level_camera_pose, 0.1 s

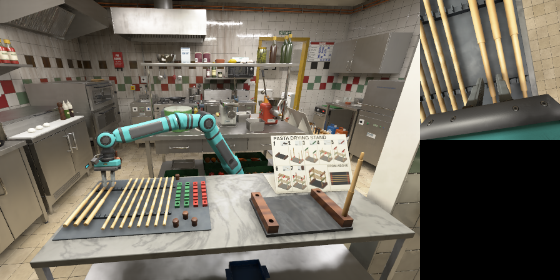R -508 534 820, 2 96 -28, -100 0 -9, 27. Base. Camera 589, 0 34 94, 100 0 0
R373633455502596472400500491027 B500500500

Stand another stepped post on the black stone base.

R373640453502596472400500492027
